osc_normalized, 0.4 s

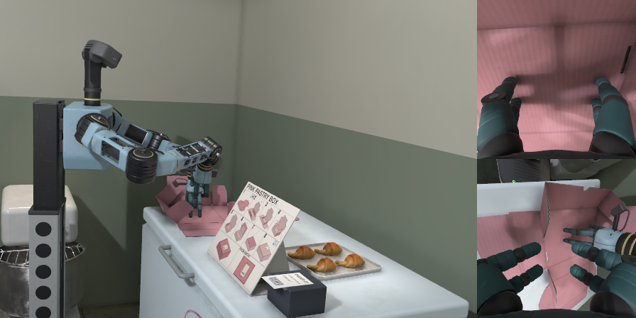R 450 -146 133, -12 50 -86, -3 86 51, 37, tips 18 -27 111, 19 27 111, -19 27 111, -19 -27 111. L 460 31 14, 0 0 -100, -3 100 0, 112, tips 19 67 131, 19 -66 131, -19 -66 131, -19 66 131. Base. Camera 217 -2079 612, 19 97 -17, 98 -18 6

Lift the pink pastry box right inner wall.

[0.166, -0.448, -0.242, 0.004, -0.100, 0.151, 0.34, 0.000, 0.000, 0.000, 0.000, 0.000, 0.000, 0.000, 0.000, 0.000, 0.000, 0.000, 0.000, -0.001, -0.002, 0.001, 0.000, 0.000, 0.000, -0.82, 0.000, 0.000, 0.000, 0.000, 0.000, 0.000, 0.000, 0.000, 0.000, 0.000, 0.000, 0.000, 0.000, 0.000, 0.000]
